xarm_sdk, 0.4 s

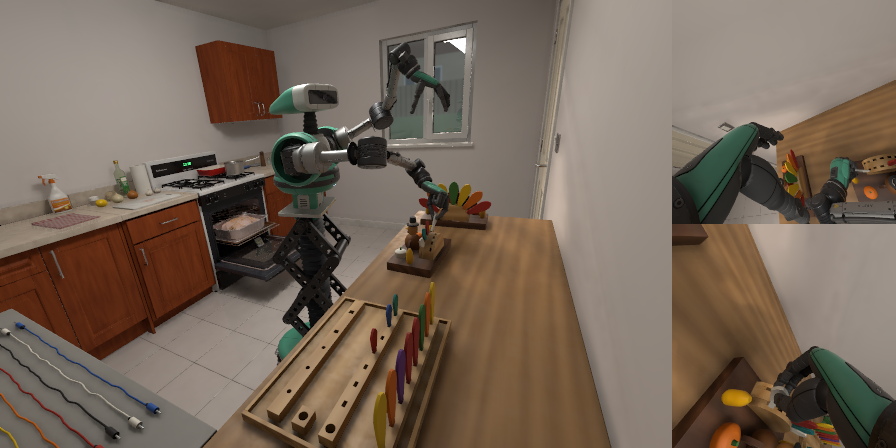R 521 -116 1007, -13 -52 -85, 95 -30 4, 0, tips 14 37 124, 23 53 125, 5 52 125, -10 43 56, -22 41 51. L 490 -40 1394, 0 0 -100, -100 0 0, 96, tips 15 12 123, 21 -106 124, 4 -106 125, -13 -107 122, -28 -104 102. Base. Camera 452 -1299 1402, -25 91 -33, 97 24 -8
right.set_servo_cartesian([521.3, -115.8, 1006.5, 177.4, 32.1, 71.4])
right.set_gripper_position(2)
right.move_thumb(14.3, 37.0, 123.7)
right.move_index(22.7, 52.6, 125.1)
right.move_middle(4.6, 51.9, 125.1)
right.move_ring(-10.4, 42.8, 55.6)
right.move_little(-22.0, 41.5, 50.6)
left.set_servo_cartesian([490.4, -40.2, 1394.1, 179.9, -0.2, -90.0])
left.set_gripper_position(850)
left.move_thumb(15.1, 12.0, 123.1)
left.move_index(21.1, -105.7, 124.2)
left.move_middle(4.0, -106.2, 125.3)
left.move_ring(-12.5, -106.9, 121.6)
left.move_little(-28.1, -104.4, 102.2)
base.move(0.0, 0.0, 0.0)

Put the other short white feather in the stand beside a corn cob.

right.set_servo_cartesian([524.3, -117.7, 1004.0, 178.2, 32.3, 73.0])
right.set_gripper_position(0)
right.move_thumb(13.3, 60.0, 114.7)
right.move_index(20.5, 40.4, 119.7)
right.move_middle(4.8, 39.1, 118.2)
right.move_ring(-10.6, 43.0, 55.2)
right.move_little(-21.6, 41.4, 50.7)
left.set_servo_cartesian([490.5, -40.3, 1394.1, 179.9, -0.2, -90.0])
